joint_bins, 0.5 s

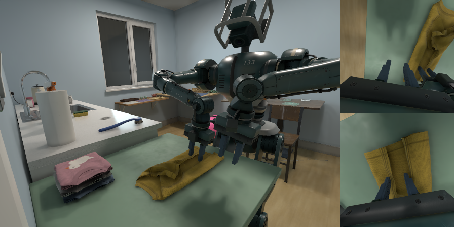R joints 89 9 -106 91 87 -83 83, 416 -11 866, 0 -17 -98, -1 98 -17, 36. L joints 94 44 -101 102 -82 72 56, 464 151 936, 0 -21 -98, 1 -98 21, 34. Torso joints 396. Base. Camera 897 369 1182, -66 -71 -23, -72 69 -5

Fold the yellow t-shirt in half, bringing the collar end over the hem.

135 136 137 137 134 126 127 84 128 128 128 128 128 128 128 79 128 128 128 128
